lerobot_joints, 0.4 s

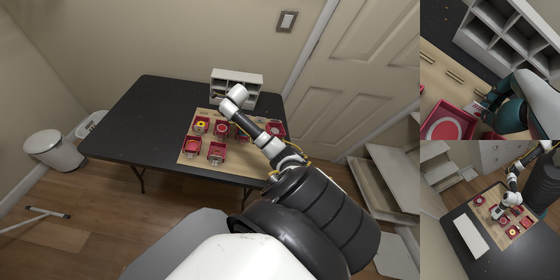R joints 11 47 98 16 -81 56, 464 -545 839, 0 -1 -100, 63 -78 1, 0, tips 15 39 124, 24 52 125, 6 53 125, -11 42 56, -22 42 51. Torso joints 295. Base. Head -40 49. Camera 86 -55 1387, 44 -42 -79, -64 -77 5
{"j1.pos": 11.0, "j2.pos": 46.8, "j3.pos": 97.6, "j4.pos": 16.3, "j5.pos": -80.7, "j6.pos": 55.6, "grip.pos": 0, "thumb_x.pos": 15.3, "thumb_y.pos": 39.3, "thumb_z.pos": 123.8, "index_x.pos": 23.8, "index_y.pos": 52.1, "index_z.pos": 125.4, "middle_x.pos": 5.9, "middle_y.pos": 52.6, "middle_z.pos": 125.2, "ring_x.pos": -10.5, "ring_y.pos": 42.4, "ring_z.pos": 55.9, "little_x.pos": -21.9, "little_y.pos": 41.7, "little_z.pos": 51.1, "t1.pos": 295.2, "forward.pos": 0.0, "left.pos": 0.0, "turn_left.pos": 0.0, "pan.pos": -40.0, "tilt.pos": 49.0}

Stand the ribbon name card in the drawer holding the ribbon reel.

{"j1.pos": 3.8, "j2.pos": 44.7, "j3.pos": 114.7, "j4.pos": 13.0, "j5.pos": -91.4, "j6.pos": 62.4, "grip.pos": 0, "thumb_x.pos": 16.2, "thumb_y.pos": 46.8, "thumb_z.pos": 121.5, "index_x.pos": 22.8, "index_y.pos": 48.8, "index_z.pos": 124.1, "middle_x.pos": 5.7, "middle_y.pos": 50.1, "middle_z.pos": 123.7, "ring_x.pos": -10.3, "ring_y.pos": 42.3, "ring_z.pos": 55.8, "little_x.pos": -21.1, "little_y.pos": 40.9, "little_z.pos": 51.8, "t1.pos": 295.2, "forward.pos": 0.0, "left.pos": 0.0, "turn_left.pos": 0.0, "pan.pos": -40.0, "tilt.pos": 49.0}
